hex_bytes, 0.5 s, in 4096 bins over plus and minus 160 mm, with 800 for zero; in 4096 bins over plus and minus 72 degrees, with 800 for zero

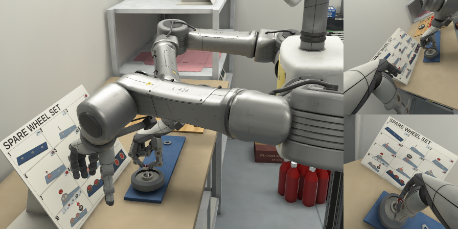R -95 625 1036, -7 99 -12, -98 -5 21, 5, tips 17 35 122, 19 67 124, 7 47 73, -11 45 65. L -167 477 727, 0 100 0, 55 0 -83, 104, tips 9 10 133, 25 -112 135, 6 -113 135, -11 -113 131. Base. Camera 708, -1 41 91, 100 4 0

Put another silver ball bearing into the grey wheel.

7FE7FD8607EC7827F6FFF800800800800800800800800800800800800800800800800800800000800800800800800800800800800800800800800800800
